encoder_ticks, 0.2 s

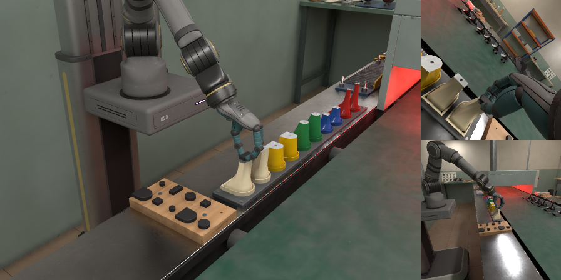R joints 46 28 24 105 24 16 -51, 531 -164 860, 2 -1 -100, 100 2 2, 9, tips 13 28 104, 20 50 105, 5 50 105. Torso joints 483. Base. Camera 966 -828 1277, -56 70 -44, 78 62 0
2572,2368,2316,3239,2326,2235,1463,9,13,28,104,20,50,105,5,50,105,483,0,0,2048

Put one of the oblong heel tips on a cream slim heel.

2574,2366,2316,3241,2326,2238,1463,11,13,28,104,20,52,105,5,50,104,482,0,0,2048
